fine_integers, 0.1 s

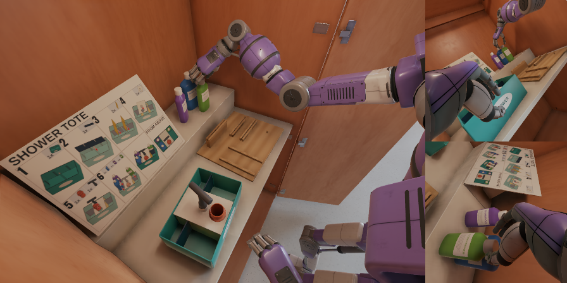R 694 -250 274, 55 -18 -81, 31 95 0, 42, tips 15 20 124, 21 76 125, 4 77 125, -12 78 122. L 248 180 126, 48 -33 -81, -67 46 -59, 22, tips 15 -28 124, 21 -66 125, 4 -65 125, -13 -66 122. Base. Camera 257 346 697, 39 -55 -74, -86 -51 -7
69389,-25029,27372,3942,24945,-1261,4201,1532,1951,12433,2095,7611,12538,405,7693,12511,-1217,7844,12153,24847,17998,12617,-12728,24294,-7894,2217,1530,-2827,12384,2053,-6565,12525,387,-6523,12543,-1261,-6604,12154,0,0,0

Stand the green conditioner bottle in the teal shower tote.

70069,-25247,26477,3934,24897,-1234,3689,1532,2351,12433,2095,7112,12538,405,7193,12511,-1218,7344,12153,24845,18012,12633,-12729,24291,-7895,2180,1540,-2811,12386,2055,-6559,12525,388,-6532,12548,-1259,-6605,12151,0,11,2
